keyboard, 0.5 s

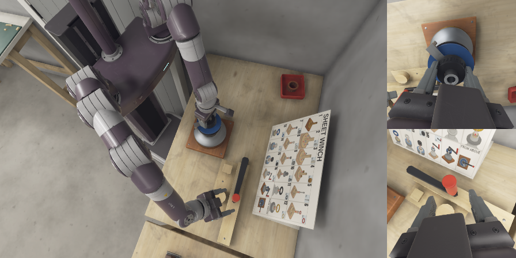R 31 912 59, 67 71 22, 33 -1 -94, 70. L -29 832 376, -1 100 1, 60 0 80, 54. Base. Camera 1033, -10 92 37, 99 11 0

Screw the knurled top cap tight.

L> e1 z14
